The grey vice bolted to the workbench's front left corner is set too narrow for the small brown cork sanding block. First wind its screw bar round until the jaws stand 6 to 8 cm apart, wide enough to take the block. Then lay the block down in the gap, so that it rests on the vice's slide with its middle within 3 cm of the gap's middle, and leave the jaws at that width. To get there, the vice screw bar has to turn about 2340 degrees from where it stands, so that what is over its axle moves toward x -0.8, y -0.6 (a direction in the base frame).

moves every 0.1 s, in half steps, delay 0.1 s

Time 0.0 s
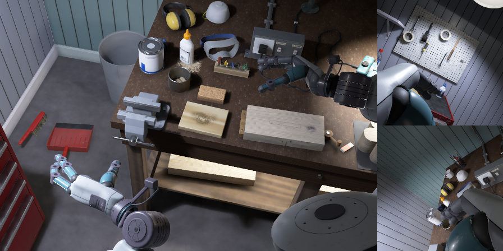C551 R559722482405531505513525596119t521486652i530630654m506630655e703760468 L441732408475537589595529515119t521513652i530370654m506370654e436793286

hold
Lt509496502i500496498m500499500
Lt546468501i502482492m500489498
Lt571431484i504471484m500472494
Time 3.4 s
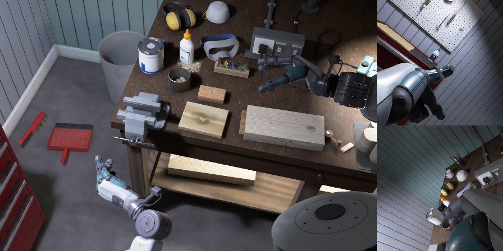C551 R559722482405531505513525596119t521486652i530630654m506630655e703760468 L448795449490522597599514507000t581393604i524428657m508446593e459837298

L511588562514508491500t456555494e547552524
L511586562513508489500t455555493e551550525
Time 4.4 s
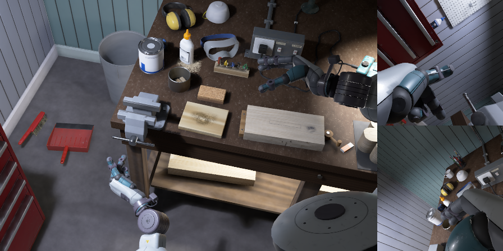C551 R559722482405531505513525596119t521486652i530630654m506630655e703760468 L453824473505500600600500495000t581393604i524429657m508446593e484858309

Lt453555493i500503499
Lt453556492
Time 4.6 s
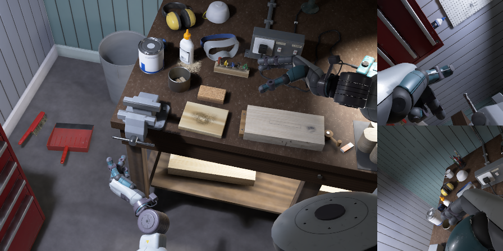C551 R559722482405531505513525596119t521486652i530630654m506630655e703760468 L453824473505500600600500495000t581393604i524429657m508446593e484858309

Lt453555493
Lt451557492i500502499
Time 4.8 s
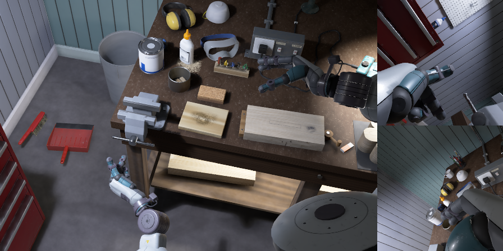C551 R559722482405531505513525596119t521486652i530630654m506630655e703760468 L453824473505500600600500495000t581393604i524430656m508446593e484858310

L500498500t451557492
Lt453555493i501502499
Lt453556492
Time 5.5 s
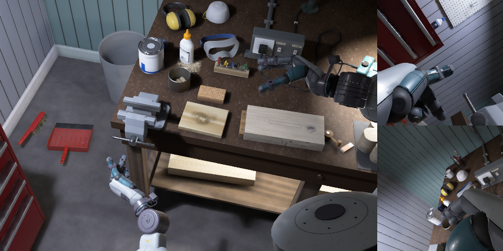C551 R559722482405531505513525596119t521486652i530630654m506630655e703760468 L453824473505500600600500495000t581393604i525431656m508446593e484858310

L496504538t453555493e504498536
L496504548t453555493e502496544
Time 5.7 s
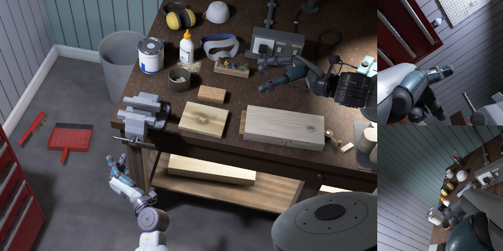C551 R559722482405531505513525596119t521486652i530630654m506630655e703760468 L452824477505500600600500495000t581393604i525431656m508446593e485858314

L494496548t451557492e500492548
L486488541t452555493e492488542
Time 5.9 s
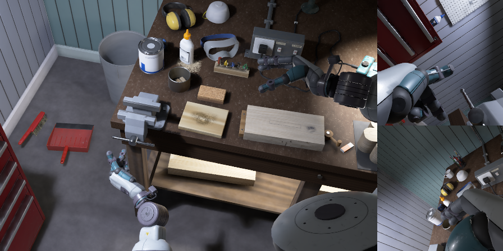C551 R559722482405531505513525596119t521486652i530630654m506630655e703760468 L452824482505500600600500495000t581393604i525431656m508446593e485857319

L476480531t452555493e482482533
L467466520500500500500t452555493e471476521
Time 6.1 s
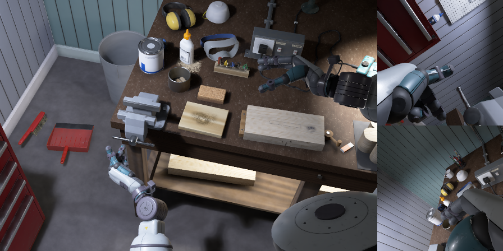C551 R559722482405531505513525596119t521486652i530630654m506630655e703760468 L450823485505500600600500495000t581393604i525431656m508446593e485857321

L468452510t451557492e463472514
L478432501t450557492e458466510
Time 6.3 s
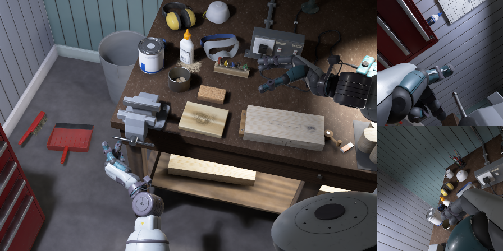C551 R559722482405531505513525596119t521486652i530630654m506630655e703760468 L447819487505500600600500495000t581393604i525431656m508446593e482854323

L496422498t452556492e460466510
L518418493t454554490e469472512
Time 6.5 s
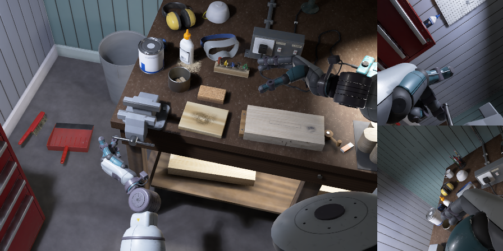C551 R559722482405531505513525596119t521486652i530630654m506630655e703760468 L445812487505500600600500495000t577395609i524431656m508446593e478851324

L538420490t457554485i500503498e481482511
L557440487t459553484i500505498e497496510
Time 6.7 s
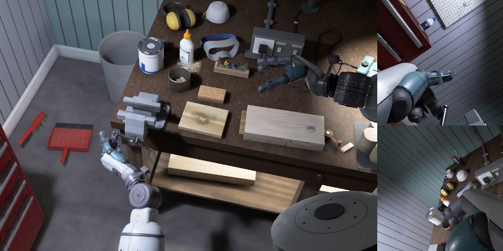C551 R559722482405531505513525596119t521486652i530630654m506630655e703760468 L447804486504500600600500496000t575396611i524430656m508446593e474848325

L571460484t461551485i500508498e512508507
L581488482t462551486i500510497e528522501
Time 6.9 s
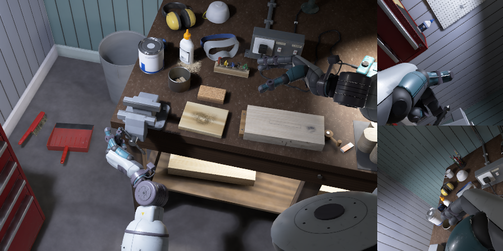C551 R559722482405531505513525596119t521486652i530630654m506630655e703760468 L455798484504500600600500496000t575396611i524429657m508446593e474848327

L583516482t460553484i500512497e538532492
L573546484t461552488i500515496e545538482
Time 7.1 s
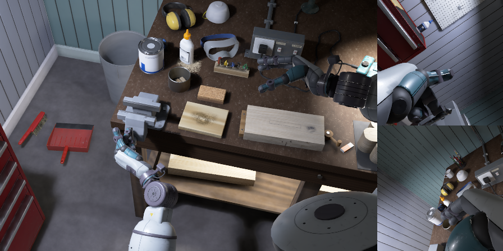C551 R559722482405531505513525596119t521486652i530630654m506630655e703760468 L463798482504500600600500496000t580393605i524430656m508446593e478851326

L557570487t458554492i500515495e549542476
L532586494t456554494i500514495e547538470
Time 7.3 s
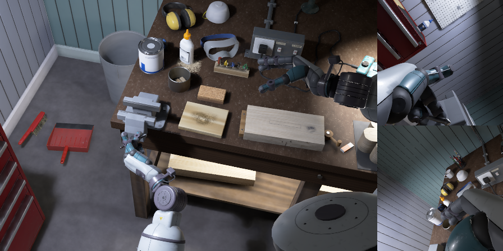C551 R559722482405531505513525596119t521486652i530630654m506630655e703759468 L469803481504500600600500496000t582393604i525435655m508446593e482854324

Re496506504 L508592500t455555493e539532470
L484590507t455555493i500509496e527522477
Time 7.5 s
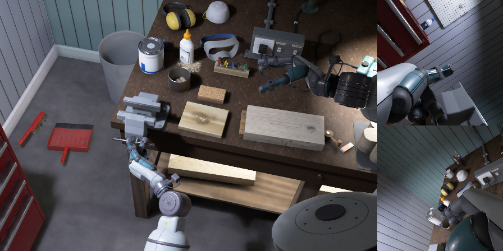C551 R559722482405531505513524596119t521486652i530630654m506630655e703760468 L470811481504500600600501496000t582393603i525439654m508446593e486857322

L463584512t455555493e515514481
L439566515t454554494i499505498e499502490
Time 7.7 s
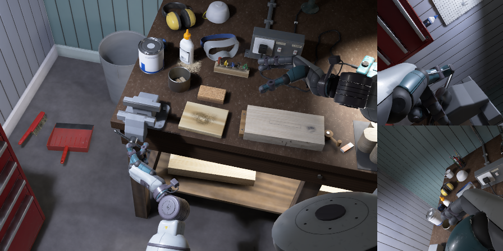C551 R560722482405531505513525596119t521486652i530630654m506630655e703760468 L468817481505500600600501495000t582393603i526442653m508446593e487858321

L423548516t453554494i500505498e504502502
L411522517t451556492e499496510
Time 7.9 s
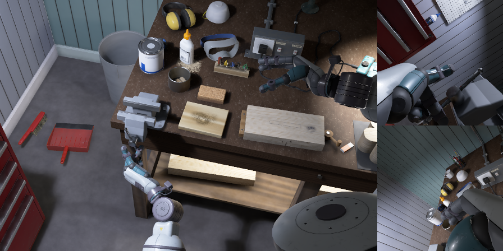C551 R560722482405531505513525596119t521486652i530630654m506630655e703760468 L462822483505500600600501495000t582393603i527445652m508446593e487859320

L411494517t453555494i500503498e477482515
L425458514t453555493e451464516
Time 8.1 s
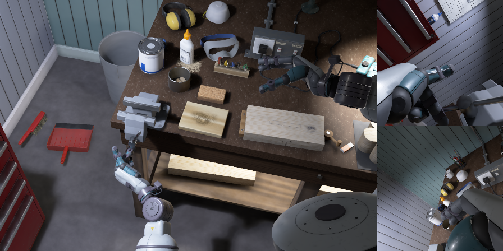C551 R559722482405531505513525596119t521486652i530630654m506630655e703760468 L454823484505500600600500495000t582393603i527446652m508446593e488859321

L444434507t453555494i499500500e443458515
L472418499t453555494i499499500e449460513
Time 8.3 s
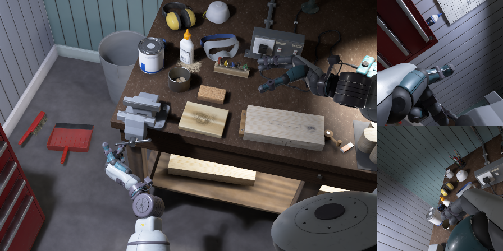C551 R559722482405531505513525596119t521486652i530630654m506630655e703760468 L446816486505500600600500495000t583393603i527445652m508446593e481854323

L498414496t451556492i500501499e459466512
L524420493t451556492i500501500e473474511
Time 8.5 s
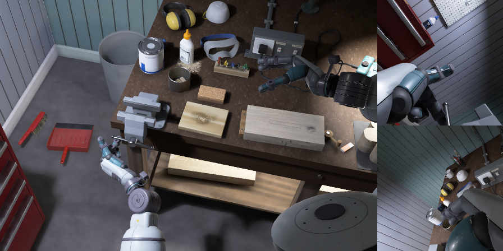C551 R559722482405531505513525596119t521486652i530630654m506630655e703760468 L446808485505500600600500495000t582393603i526442653m508446593e477850324

L543430488t452555493i500501500e487486511
L565450485t452555493i500501500e504502508
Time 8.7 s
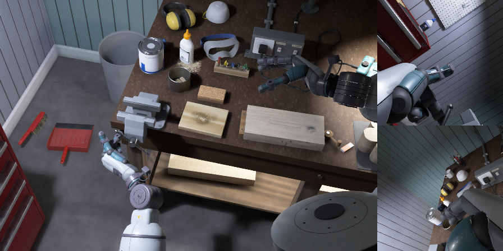C551 R559722482405531505513525596119t521486652i530630654m506630655e703760468 L448802485505500600600500495000t582393603i526440654m508446593e475849325

L577474482t452555493e518516503
L581500482t451557492e534526496
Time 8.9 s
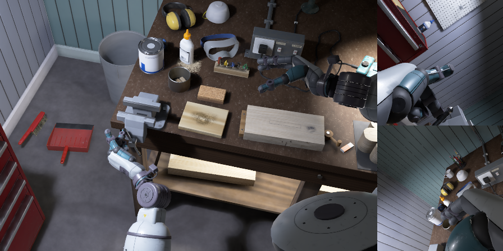C551 R559722482405531505513525596119t521486652i530630654m506630655e703760468 L455798483504500600600500496000t582393603i525434655m508446593e475849326

L577526482t451557492e543534488
L565554487t452555493i502510497e549538480
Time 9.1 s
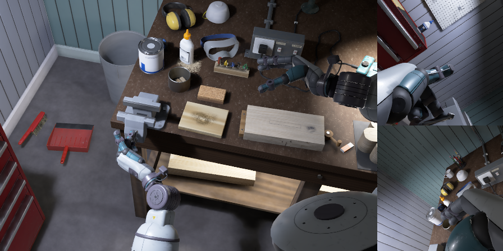C551 R559722482405531505513525596119t521486652i530630654m506630655e703760468 L463798481504500600600500496000t582393603i525433656m508446593e478851325

L548574492t452555493i502511497e549540474
L522588497t452555493i502512496e543534470
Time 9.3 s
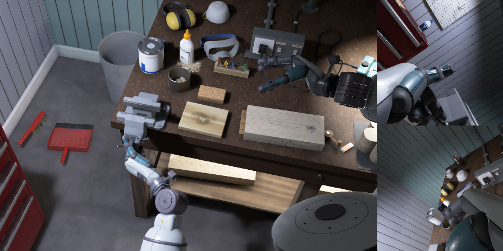C551 R559722482405531505513525596119t521486652i530630654m506630655e703760468 L469805479504500600600500496000t582393603i525434655m508446593e485857323

L496594504t450557492i502512496e533526472
L473592513t450557492e519516479
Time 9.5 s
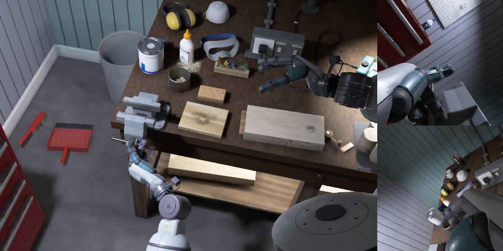C551 R559722482405531505513524596119t521486652i530630654m506630655e703760468 L470810479504499600600501496000t582393603i526437655m508446593e487858321

L451580514t452555493i502510496e505508488
L429556518t450557492i501508497e490494497
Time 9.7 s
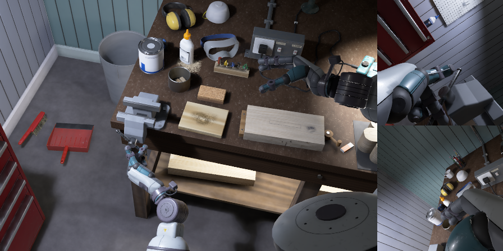C551 R560722482405531505513525596119t521486652i530630654m506630655e703760468 L467818480505500600600501495000t582393603i527444652m508446593e489860319

L415536518t452555493i501505498e474484503
L411504518t450556492e458470510
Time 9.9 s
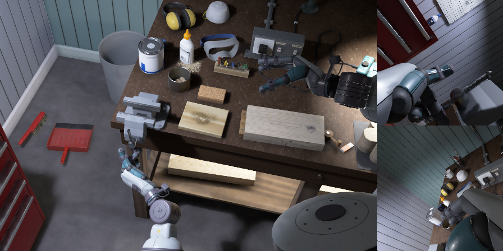C551 R559722482405531505513525596119t521486652i530630654m506630655e703760468 L460822482505499600600501495000t582393603i528449650m508446593e488860319

L415478516t449557492i501500500e447462515
L432444511t451555493i500501499e441456515
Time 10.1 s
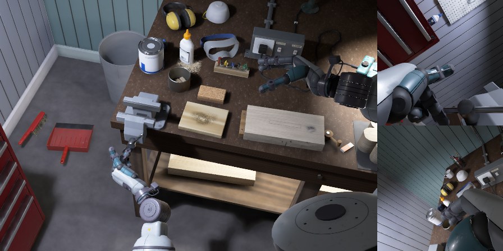C551 R559722482405531505513525596119t521486652i530630654m506630655e703760468 L452822483505500600600500495000t582393604i528448651m508446593e485857319

L456424504t452554491i500499500e443456513
L488414497t455553485i499501499e453460512
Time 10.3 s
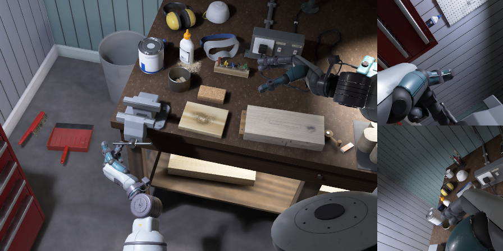C551 R559722482405531505513525596119t521486652i530630654m506630655e703760468 L445814484505500600600500495000t576397611i527445652m508446593e477851321

L512416493t457553484i499501500e465468512
L534426490t459551485i498500500e481480511
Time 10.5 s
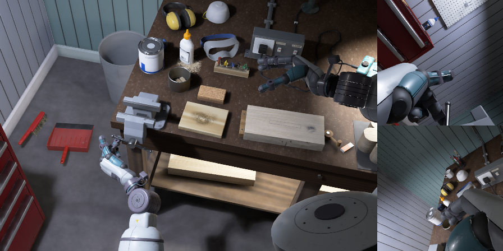C551 R559722482405531505513525596119t521486652i530630654m506630655e703760468 L446805484505500600600500495000t576397611i526442653m508446593e473848323

L555442487t460550486i498501500e497494510
L571464484t459552484e512508505
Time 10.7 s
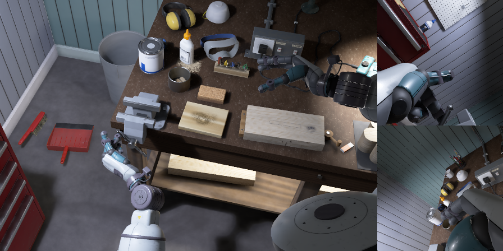C551 R559722482405531505513525596119t521486652i530630654m506630655e703760468 L450801483505500600600500495000t576396611i525438654m508446593e473847323

L581484482t461550486e524520501
L581514482t461550487i499508497e536532492
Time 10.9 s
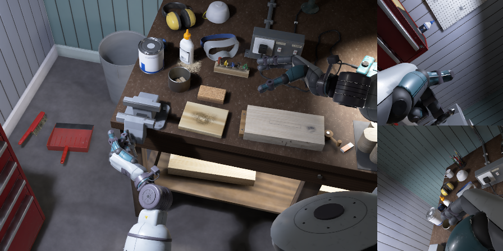C551 R559722482405531505513525596119t521486652i530630654m506630655e703760468 L458798480504500600600500496000t578395609i525435655m508446593e475849324

L573540484t460550489i499510496e545538486
L556564489t456553492e547540478
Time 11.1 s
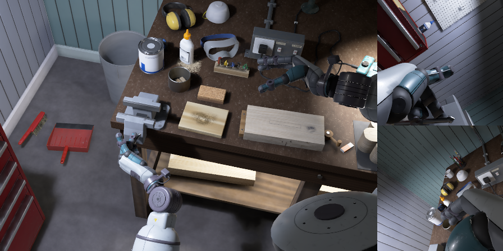C551 R559722482405531505513525596119t521486652i530630654m506630655e703760468 L465801479504500600600500496000t582393603i525435655m508446593e479852323

L536580494t455554494i499511496e545538472
L510588499t453556492i499510497e537530472
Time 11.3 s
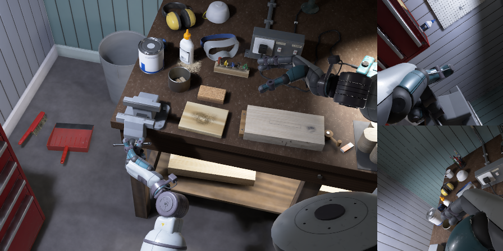C551 R559722482405531505513525596119t521486652i530630654m506630655e703760468 L468805478504500600600500496000t582393603i525437655m508446593e481854321

L486590507t453556493i500509497e529522477
L461584514t454554493i500508497e515512483
